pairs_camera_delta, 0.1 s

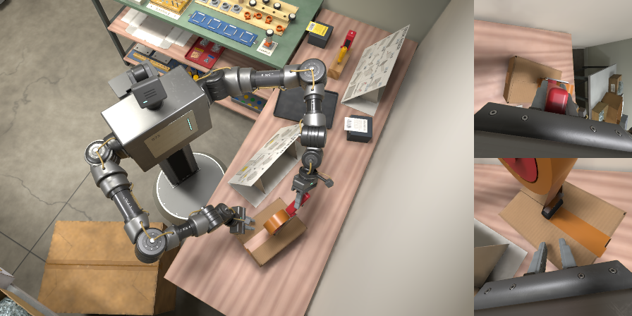R 65 293 1421, 64 32 70, -5 92 -39, 25. L 243 180 1258, -15 89 44, -67 24 -70, 22. Base. Camera 2342, -2 -38 -92

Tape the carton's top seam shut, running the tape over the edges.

R: position x=-2 y=+5 z=+3 rotation rx=+0.1 ry=-0.1 rz=+0.1 | L: position x=+31 y=-17 z=+18 rotation rx=-0.9 ry=-0.6 rz=+0.3 grip=-21 | base forward=+0 left=+0 turn_left=+0.0
